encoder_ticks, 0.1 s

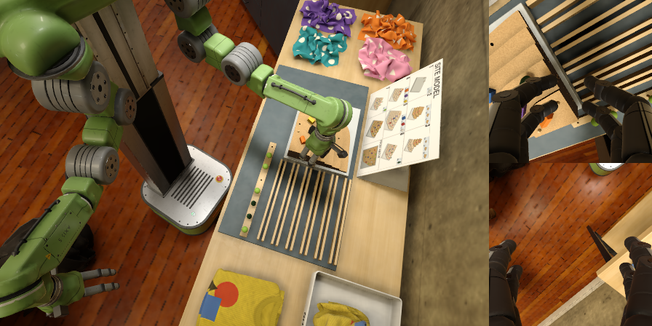R joints 62 -22 96 42 111 158 -9, 268 -550 222, 0 0 -100, 54 84 0, 126, tips 18 -74 147, 18 74 147, -18 74 147, -18 -74 147. L joints -4 3 78 20 42 -123 122, 573 163 145, 2 1 -100, -25 -97 -2, 31, tips 19 23 146, 18 -24 147, -18 -24 147, -18 24 147. Torso joints 771. Base. Camera 608 -349 1028, -22 37 -90, 84 55 1
2754,1796,3145,2528,3311,3847,1951,126,18,-74,147,18,74,147,-18,74,147,-18,-74,147,1998,2082,2934,2271,2523,648,3442,31,19,23,146,18,-24,147,-18,-24,147,-18,24,147,771,0,0,2048

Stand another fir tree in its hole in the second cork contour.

2754,1797,3144,2529,3310,3848,1950,126,18,-74,147,18,74,147,-18,74,147,-18,-74,147,1916,2027,2960,2303,2534,641,3358,31,19,23,146,18,-23,147,-18,-24,147,-18,24,147,771,0,0,2048
